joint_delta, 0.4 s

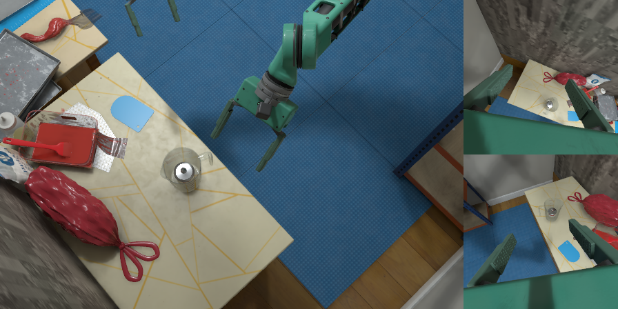R joints 33 -12 3 67 81 -87 77, 328 -221 419, 39 68 -61, 91 -39 14, 104. L joints 0 2 -18 122 162 67 -18, 554 235 709, 76 0 -65, 0 -100 0, 104. Torso joints 537. Base. Camera 831 445 1779, -23 -19 -95, -61 79 -1

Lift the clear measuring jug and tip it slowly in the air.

R498499500500501501500500 L501500500500500500499500 B511398527
